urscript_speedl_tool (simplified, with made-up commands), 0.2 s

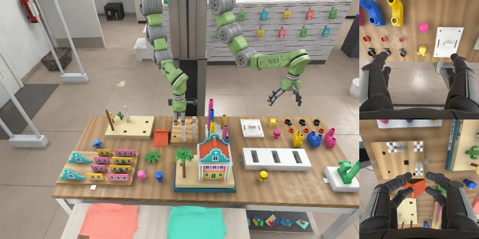R -32 809 871, 0 100 0, -6 0 -100, 27, tips 19 -22 146, 18 22 146, -18 21 146, -18 -22 147. L 530 784 965, 0 100 0, -100 0 7, 126, tips 18 74 147, 18 -74 147, -18 -74 147, -18 74 147. Base. Camera 986, -3 68 73, 100 4 0

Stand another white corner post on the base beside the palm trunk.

right: speedl(in_tool([0.001, 0.002, 0.000, 0.00, 0.00, 0.00]), a=5)
right: rq_move(199)
right: set_thumb([0.000, 0.000, 0.000])
right: set_index([0.000, 0.000, 0.000])
right: set_middle([0.000, 0.000, 0.000])
right: set_ring([0.000, 0.000, 0.000])
left: speedl(in_tool([0.000, 0.000, 0.000, 0.00, 0.00, 0.00]), a=5)
left: rq_move(0)
left: set_thumb([0.000, 0.000, 0.000])
left: set_index([0.000, 0.000, 0.000])
left: set_middle([0.000, 0.000, 0.000])
left: set_ring([0.000, 0.000, 0.000])
set_base([0.000, 0.000, 0.00])
